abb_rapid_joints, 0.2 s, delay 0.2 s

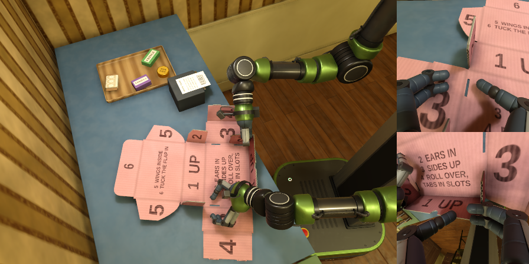R joints -2 1 98 60 -92 111, 453 -61 80, -12 35 -93, -17 -93 -33, 19, tips 0 -19 130, 12 15 128, -12 18 130. L joints -4 -5 88 53 -46 52, 587 129 15, 74 2 -67, 2 -100 -1, 44, tips 0 31 129, 12 -30 131, -12 -30 131. Torso joints 639. Base. Camera 624 395 921, -2 -52 -86, -100 8 -3
T_ROB_R: MoveAbsJ [-2.3,0.9,98.3,60.0,-91.5,110.9], vmax, fine, tool0;
T_ROB_R: g_MoveTo 18.5;
T_ROB_R: Set_thumb [0.0,-19.1,129.6];
T_ROB_R: Set_index [11.5,14.8,128.3];
T_ROB_R: Set_middle [-11.5,18.3,130.3];
T_ROB_L: MoveAbsJ [-4.4,-5.0,87.8,53.2,-46.5,51.6], vmax, fine, tool0;
T_ROB_L: g_MoveTo 43.8;
T_ROB_L: Set_thumb [0.0,30.9,129.5];
T_ROB_L: Set_index [11.5,-29.9,130.8];
T_ROB_L: Set_middle [-11.5,-30.1,130.5];
Set_torso [639.1];
Set_base [0.0,0.0,0.0];

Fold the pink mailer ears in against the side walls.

T_ROB_R: MoveAbsJ [-2.5,4.5,92.5,59.0,-91.9,111.3], vmax, fine, tool0;
T_ROB_R: g_MoveTo 21.2;
T_ROB_R: Set_thumb [0.0,-19.3,129.7];
T_ROB_R: Set_index [11.5,19.7,132.2];
T_ROB_R: Set_middle [-11.5,18.4,130.5];
T_ROB_L: MoveAbsJ [-4.3,-4.9,87.4,53.8,-46.4,51.2], vmax, fine, tool0;
T_ROB_L: g_MoveTo 44.1;
T_ROB_L: Set_thumb [0.0,31.3,129.0];
T_ROB_L: Set_index [11.5,-29.4,130.8];
T_ROB_L: Set_middle [-11.5,-30.6,131.3];
Set_base [0.0,0.1,0.0];
